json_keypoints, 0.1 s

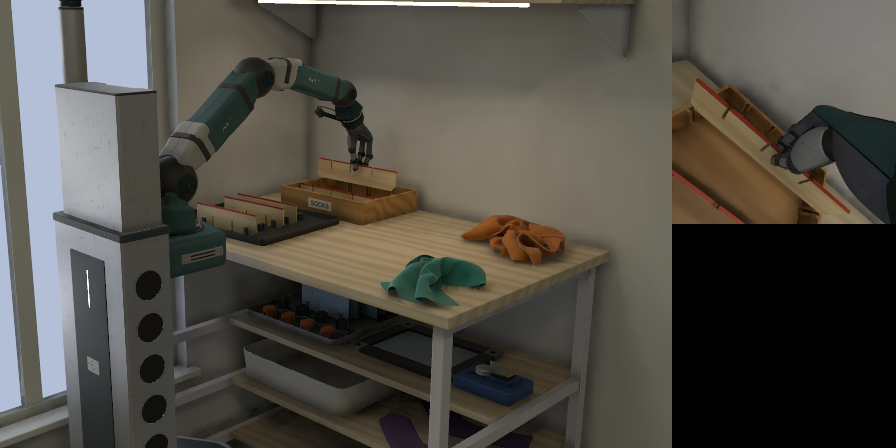R 770 96 122, -9 4 -100, 100 4 -9, 0, tips 15 41 124, 21 55 126, 4 55 125. Base. Camera -1056 -1579 587, 70 67 -25, 70 -72 1
{"arm": {"points": [780.5, 91.8, 241.1, 759.7, 96.0, 122.5, 779.6, 96.9, 120.8], "thumb": [15.0, 40.7, 124.5], "index": [20.9, 54.9, 125.8], "middle": [4.5, 54.8, 125.0]}, "base": [0.0, 0.0, 0.000]}

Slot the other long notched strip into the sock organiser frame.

{"arm": {"points": [779.7, 92.1, 233.0, 759.9, 96.1, 114.3, 779.8, 97.0, 112.7], "thumb": [16.7, 53.1, 120.6], "index": [20.8, 47.7, 123.3], "middle": [4.6, 50.2, 122.9]}}
